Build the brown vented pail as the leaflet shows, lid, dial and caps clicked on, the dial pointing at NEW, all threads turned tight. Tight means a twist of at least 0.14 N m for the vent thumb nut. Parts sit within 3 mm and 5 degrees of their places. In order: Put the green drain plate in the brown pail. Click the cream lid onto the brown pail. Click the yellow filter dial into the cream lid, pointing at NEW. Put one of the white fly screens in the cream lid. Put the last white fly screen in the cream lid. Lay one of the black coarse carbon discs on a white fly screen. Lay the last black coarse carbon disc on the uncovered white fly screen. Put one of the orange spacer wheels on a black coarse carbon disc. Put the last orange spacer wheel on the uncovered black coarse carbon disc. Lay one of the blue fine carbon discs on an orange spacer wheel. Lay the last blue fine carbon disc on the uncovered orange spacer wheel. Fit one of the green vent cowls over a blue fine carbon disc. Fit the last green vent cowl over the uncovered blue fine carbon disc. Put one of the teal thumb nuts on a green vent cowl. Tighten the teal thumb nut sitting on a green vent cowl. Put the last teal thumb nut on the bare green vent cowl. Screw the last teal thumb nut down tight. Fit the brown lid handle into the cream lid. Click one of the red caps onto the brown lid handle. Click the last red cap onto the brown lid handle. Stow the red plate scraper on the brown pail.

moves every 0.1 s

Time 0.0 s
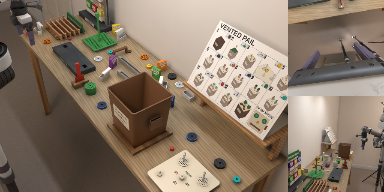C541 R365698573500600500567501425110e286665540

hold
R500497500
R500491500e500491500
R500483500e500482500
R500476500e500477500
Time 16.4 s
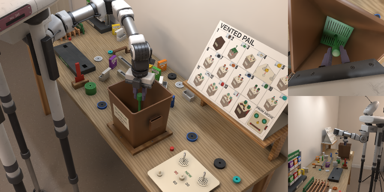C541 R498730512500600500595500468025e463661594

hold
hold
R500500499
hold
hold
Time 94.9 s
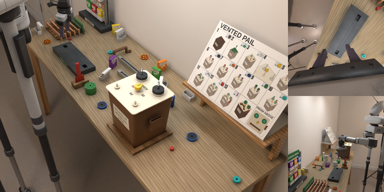C541 R390727637489599502517500598060e310667613

R464520548500483497500
R464520548500483498500
R464521548500483498500
R465520549501484497500
R465520549501484497500
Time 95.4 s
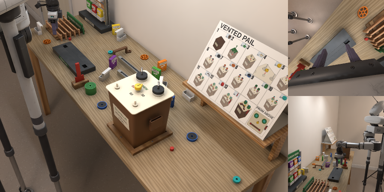C541 R370738663495600498486501599060e304674607

R464520549501485498500e502517501
R465520549502486498500
R466520548502487498500
R467520546501489498500
R472520541501491499500
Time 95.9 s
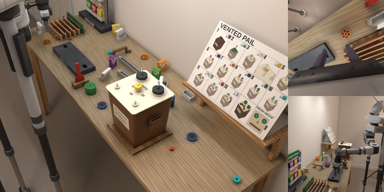C541 R350749687499600499461501592060e308682610

R481521530502494500500
R490521517502497500500
R497516508
R501511503
R502506501500500500500
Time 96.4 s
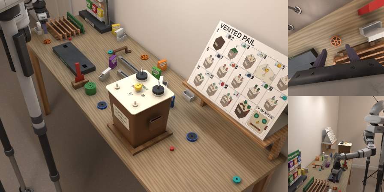C541 R343759696500600500456500590060e312686613

R501503500
R501501500
R501501500
hold
hold
hold
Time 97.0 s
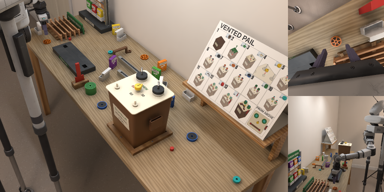C541 R344760696500600500456500590060e313687613

R499511500
R499523500
R499534499
R500537499
R500531499
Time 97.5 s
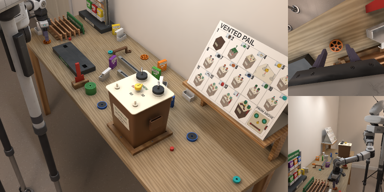C541 R343773696500600500456500590060e315693614

R500520500
R500510500
hold
hold
R499500500500500500485
hold
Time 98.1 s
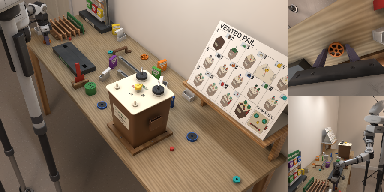C541 R343778696500600500456500590060e316696614

hold
hold
hold
hold
R501490500
R501478500
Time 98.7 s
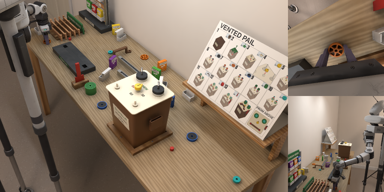C541 R343777696500600500456500590048e316695614

R500463500
R501454498
R506452493500501500500
R514457485
R524467474500502500500
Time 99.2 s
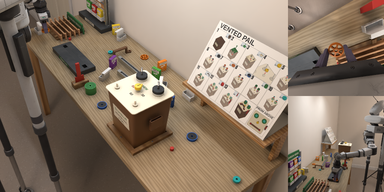C541 R346754693500600500456499590048e310683612

R533476464500503499500e486492489
R538482457499503499500
R540484456499504500500
R541484455499504500500
R541484455499504500500
